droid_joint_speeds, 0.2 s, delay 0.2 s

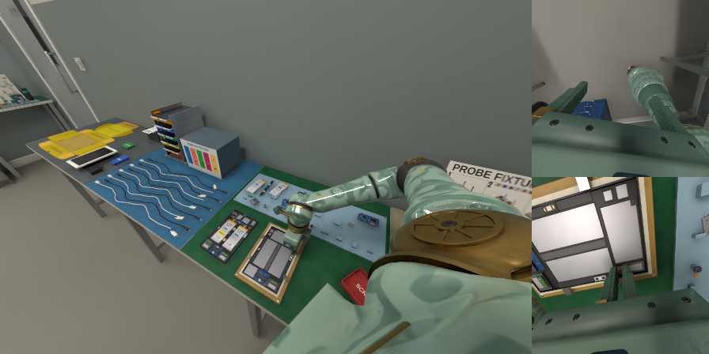R joints 48 71 -84 115 -141 76 6, 309 -352 926, 0 0 -100, 38 -93 0, 9. L joints 83 91 -78 130 128 -112 75, 299 398 1161, 0 0 -100, 0 -100 0, 110. Torso joints 479. Base. Camera 95 -53 1528, 62 -48 -62, -62 -79 0

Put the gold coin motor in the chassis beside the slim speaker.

[0.00, 0.00, 0.00, 0.00, 0.00, 0.00, 0.00, 0.88, 0.00, 0.00, 0.00, 0.00, 0.00, 0.00, 0.00, 0.00, 0.000, 0.000, 0.000, 0.00]
